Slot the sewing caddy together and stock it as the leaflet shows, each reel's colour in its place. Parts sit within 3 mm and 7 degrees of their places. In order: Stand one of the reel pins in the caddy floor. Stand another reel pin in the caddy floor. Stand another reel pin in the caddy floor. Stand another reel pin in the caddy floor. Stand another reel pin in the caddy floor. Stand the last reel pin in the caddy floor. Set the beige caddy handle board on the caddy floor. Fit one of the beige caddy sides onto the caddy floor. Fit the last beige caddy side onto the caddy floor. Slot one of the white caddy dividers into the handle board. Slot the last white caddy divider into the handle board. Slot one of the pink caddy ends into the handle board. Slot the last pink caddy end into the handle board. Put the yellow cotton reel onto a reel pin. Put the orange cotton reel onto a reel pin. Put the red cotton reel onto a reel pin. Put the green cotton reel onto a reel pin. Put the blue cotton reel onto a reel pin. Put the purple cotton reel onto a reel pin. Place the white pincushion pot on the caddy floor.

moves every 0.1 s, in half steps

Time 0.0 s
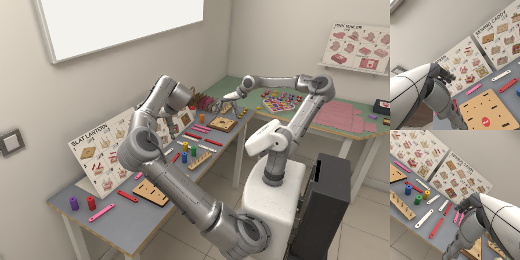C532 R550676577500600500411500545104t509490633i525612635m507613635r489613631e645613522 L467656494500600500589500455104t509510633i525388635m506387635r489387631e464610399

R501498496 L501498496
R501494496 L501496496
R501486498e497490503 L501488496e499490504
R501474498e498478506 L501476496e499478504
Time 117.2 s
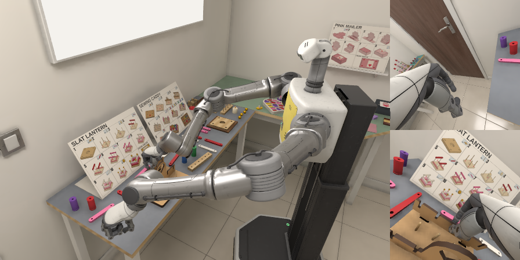C532 R449713500494600502413494550000t517543634i518558635m507549568r489540567e530643556 L442689390500600500596500528007t517466623i518433624m507453580r489457571e544607371

hold
hold
R501498504
R502498507
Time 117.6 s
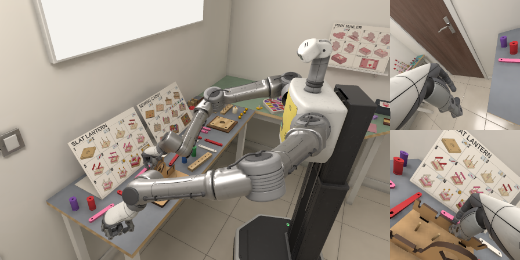C532 R449713500494600502413494550000t517543634i518558635m507549568r489540567e530643556 L442689390500600500596500528007t517466623i518433624m507453580r489457571e544607371

R502498507
hold
hold
R504510501e502506486
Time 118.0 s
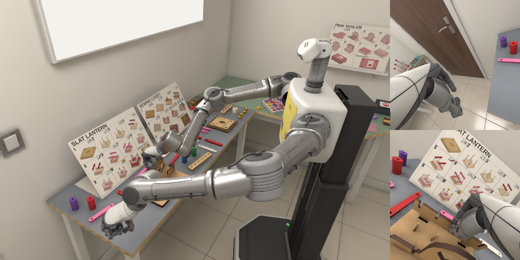C532 R449713501494600502413494550000t517543634i518558635m507549568r489540567e530643556 L442689390500600500596500528007t517466623i518433624m507453580r489457571e544607371

R504522501501502502500e505512483
R503526503
R503522503
R504512501
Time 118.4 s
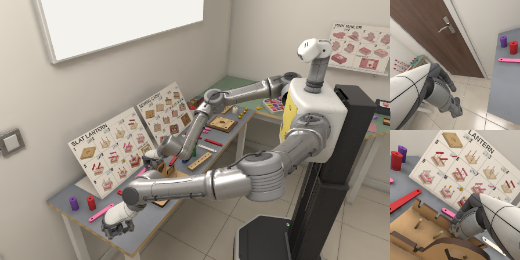C532 R449718501493600503414492550000t517543634i518558635m507549568r489540567e530646555 L442689390500600500596500528007t517466623i518433624m507453580r489457571e544607371

R503502503
R503498503
hold
Rt505523490i504476489r500498502
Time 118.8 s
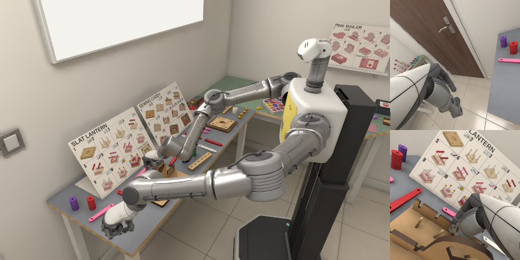C532 R449719501493600503414492550000t517543634i518558635m507549568r489540567e530646555 L442689390500600500596500528007t517466623i518433624m507453580r489457571e544607371

Rt501508497i501492497r500499501
Rt500499500i500500499r500501499
Ri500500499
Ri500501500
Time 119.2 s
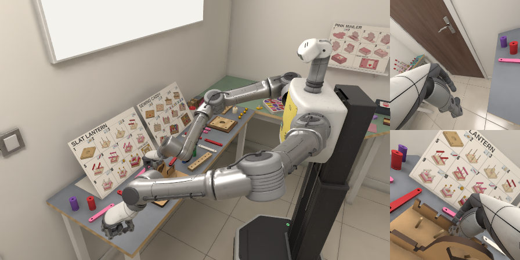C532 R449719501493600503414492550000t517541634i518560635m507549568r489541566e530646555 L442689390500600500596500528007t517466623i518433624m507453580r489457571e544607371

Rt500500499
Rt500498500i500502500
Rt499495500i499504500m500499503r500501502
Rt499495501i499505500m500498505r500502503
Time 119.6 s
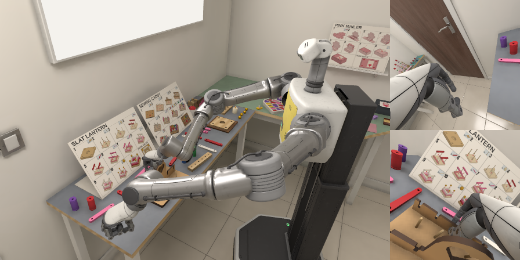C532 R449719501493600503414492550001t517539634i518563635m507548569r489541567e530646555 L442689390500600500596500528007t517466623i518433624m507453580r489457571e544607371

Ri499503500m500499508r500502504
Rt500499500
Rm500500505
hold
